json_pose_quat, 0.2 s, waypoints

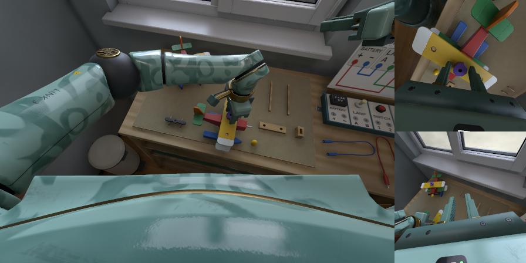R 491 -323 1180, 74 35 -57, 43 -90 -1, 24. L 389 -121 930, 0 1 -100, 99 15 0, 41. Base. Camera 104 -1 1419, 41 0 -91, 0 -100 0
{"right": {"position": [0.491, -0.323, 1.180], "rotation": [0.103, -0.865, -0.192, -0.451], "gripper": 0.024}, "left": {"position": [0.389, -0.121, 0.930], "rotation": [0.001, -0.651, -0.759, -0.003], "gripper": 0.041}, "base": [0.000, 0.000, 0.000]}

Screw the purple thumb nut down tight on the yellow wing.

{"left": {"gripper": 0.026}}
